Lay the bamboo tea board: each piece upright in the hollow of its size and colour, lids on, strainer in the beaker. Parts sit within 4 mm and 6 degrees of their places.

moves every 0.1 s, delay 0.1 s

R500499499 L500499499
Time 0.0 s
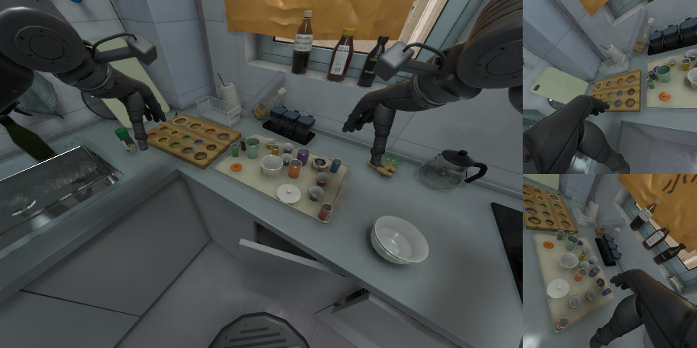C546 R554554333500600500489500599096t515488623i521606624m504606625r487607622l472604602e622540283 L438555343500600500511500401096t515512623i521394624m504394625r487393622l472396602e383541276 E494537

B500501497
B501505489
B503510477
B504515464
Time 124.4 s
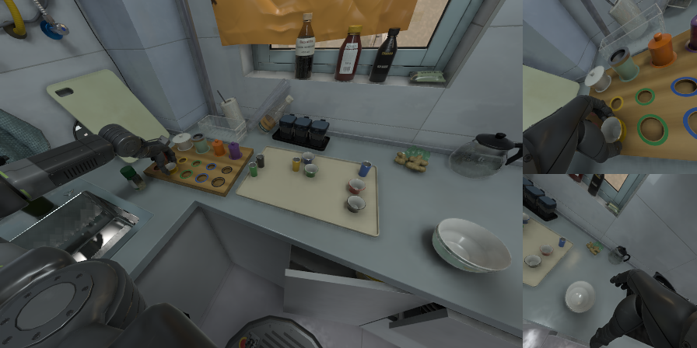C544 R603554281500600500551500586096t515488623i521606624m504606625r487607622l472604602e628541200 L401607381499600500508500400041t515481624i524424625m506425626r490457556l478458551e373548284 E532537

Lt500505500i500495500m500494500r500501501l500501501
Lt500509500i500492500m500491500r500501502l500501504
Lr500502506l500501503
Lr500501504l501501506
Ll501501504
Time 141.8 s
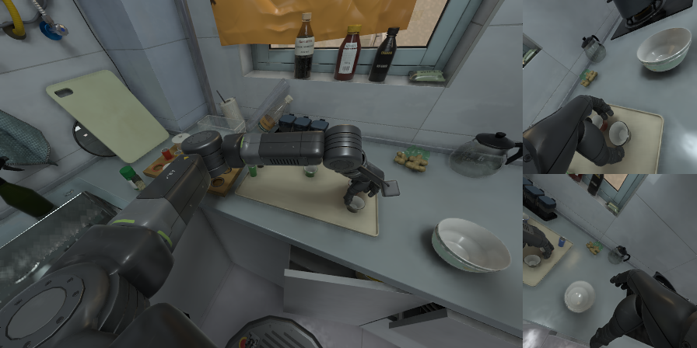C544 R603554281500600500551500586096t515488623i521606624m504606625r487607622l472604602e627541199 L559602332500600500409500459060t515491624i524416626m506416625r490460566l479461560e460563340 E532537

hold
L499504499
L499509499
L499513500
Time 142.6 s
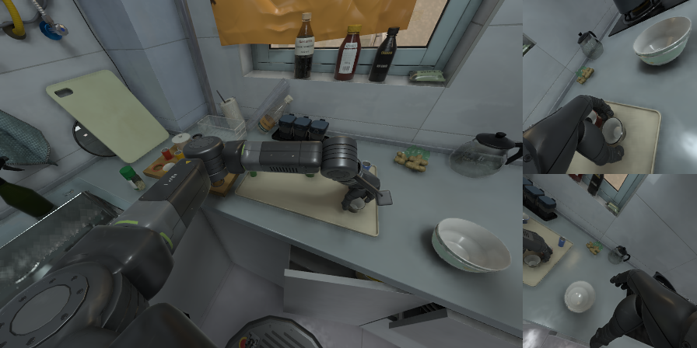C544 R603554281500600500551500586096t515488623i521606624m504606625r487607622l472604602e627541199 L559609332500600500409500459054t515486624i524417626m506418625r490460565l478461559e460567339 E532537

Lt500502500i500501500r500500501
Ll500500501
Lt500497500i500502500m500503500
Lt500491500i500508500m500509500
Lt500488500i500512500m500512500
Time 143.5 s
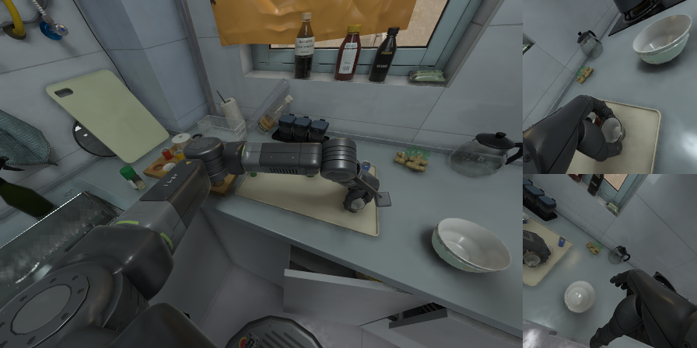C544 R603554281500600500551500586096t515488623i521606624m504606625r487607622l472604602e627541199 L559609332500600500409500459039t515481624i524427625m506426625r490460566l478461560e460567339 E532537

L499495500t501490499r500500497l501500497
L499491500t500491499i500506500m500507499r500500497
L499486499t500491498i500507499m500508498r500500497l501500498
L499481499t500490498r500500497l500500498
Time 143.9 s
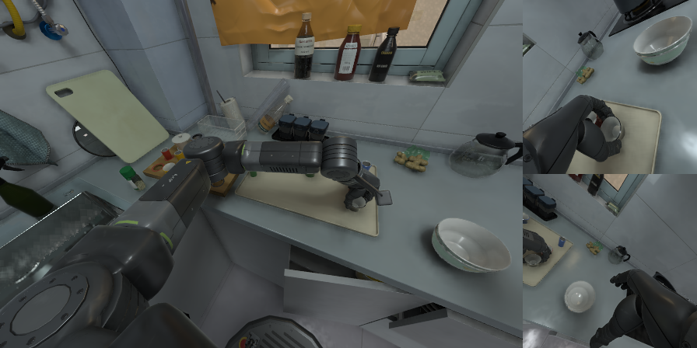C544 R603554281500600500551500586096t515488623i521606624m504606625r487607622l472604602e627541199 L559607332500600500409500459037t515478624i524427626m507426625r490460562l479461556e460566339 E532537

L499482499i499505499r500500497l500500498
L498487500
L498493500m499506499r500499497l500499498
hold
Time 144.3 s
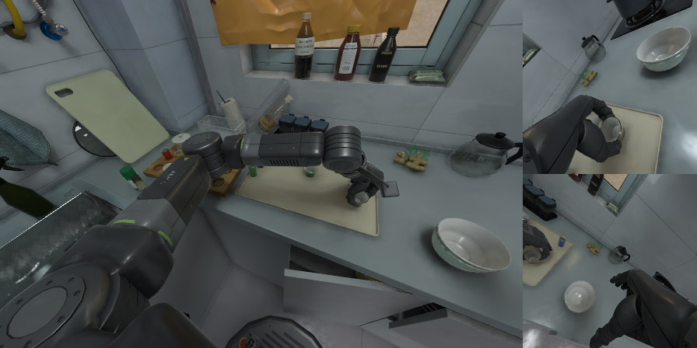C544 R603554281500600500551500586096t515488623i521606624m504606625r487607622l472604602e627541199 L559601332500600500409500459037t515479624i524428625m507427625r490460559l479461554e460563340 E532537

hold
L495494501r500499499l500499499
L489490503500499500500
L475487506500496500500e478491503
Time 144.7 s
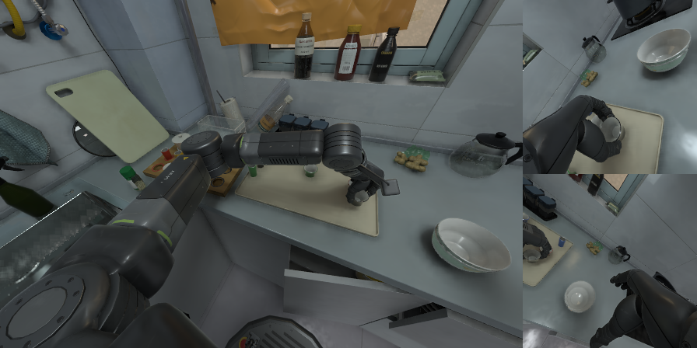C544 R603554281500600500551500586096t515488623i521606624m504606625r487607622l472604602e627541199 L558600332500600500409500459037t515479624i523428625m506427625r490459557l478459552e458562340 E532537

L461488510500493500500t500489498r499499499l500499499e465491503
L450489514500491500500e454493501
L446492515500490500500e449497498
L443494516500489500500e448497494
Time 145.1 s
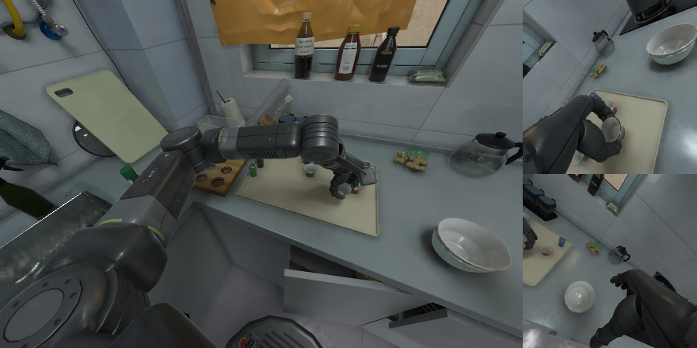C544 R603554281500600500551500586096t515488623i521606624m504606625r487607622l472604602e627541199 L542596337500600500414500450037t515479624i523428625m506427625r490458556l478458551e441560340 E532537

L444496515499488500500e448497490
L445497515499488501500
L444498515500488501500
L444498515500487500500
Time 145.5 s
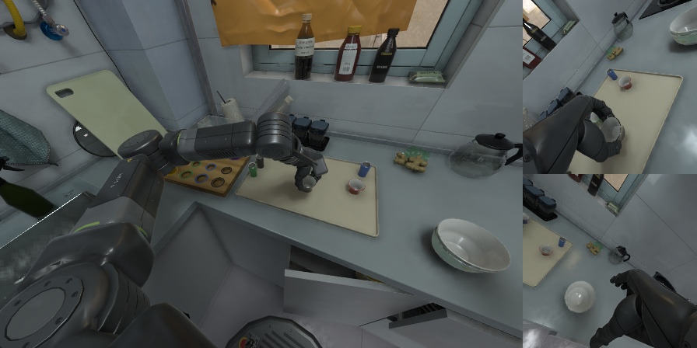C544 R603554281500600500551500586096t515488623i521606624m504606625r487607622l472604602e627541199 L520595343500600500423500436037t515479624i523428625m506427625r490458556l478458551e420559335 E532537

L443498516500487500500
L445498515500487501500
L445498515500487501500
L445499515500487500500
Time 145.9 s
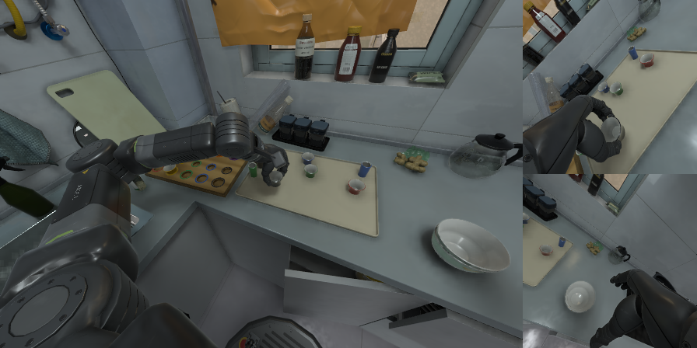C544 R603554281500600500551500586096t515488623i521606624m504606625r487607622l472604602e628541199 L496594350500600500437500422037t515479624i523428625m506427625r490458556l478458551e400557323 E532537

L445499515500488500500
L444500515500488501500
L445501514500488501500
L445503515500489500500
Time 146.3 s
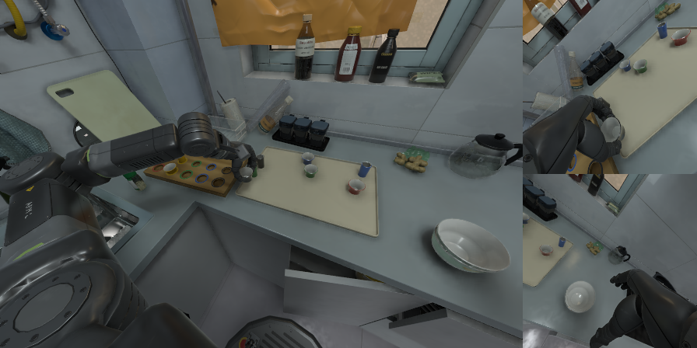C544 R603554282500600500551500586096t515488623i521606624m504606625r487607622l472604602e628541200 L473595356500600500452500412037t515479624i523428625m506427625r490458556l478458551e385553308 E532537

L447506514500490500500
L457509512500493500500e482495471
L468512508500495501500
L483512505
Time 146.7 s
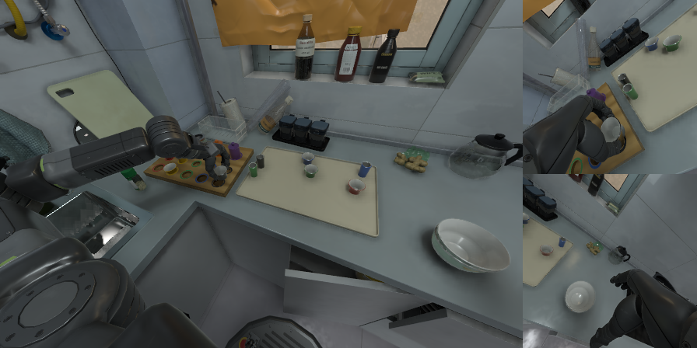C544 R603554281500600500551500586096t515488623i521606624m504606625r487607622l472604602e628541200 L454598361500600500463500407037t515479624i523428625m506427625r490458556l478458551e377550295 E532537

L494511501
L500507500
L501503499500499500500
hold
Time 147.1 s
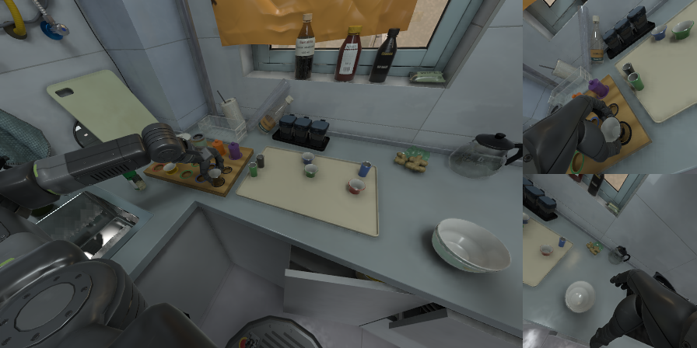C544 R603554281500600500551500586096t515488623i521606624m504606625r487607622l472604602e628541200 L451602362500600500464500407037t515479624i523428625m506427625r490458556l478458551e377550294 E532537

hold
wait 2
L501499500
L502499499
L502499499
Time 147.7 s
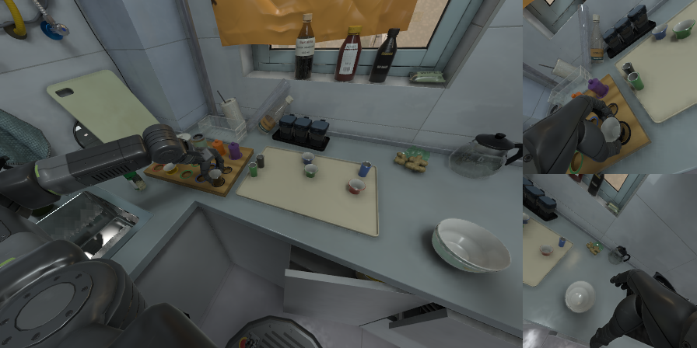C544 R603554281500600500551500586096t515488623i521606624m504606625r487607622l472604602e628541200 L451602362500600500465500406037t515479624i523428625m506427625r490458556l478458551e377550295 E532537

hold
hold
hold
L500502500
L500506500
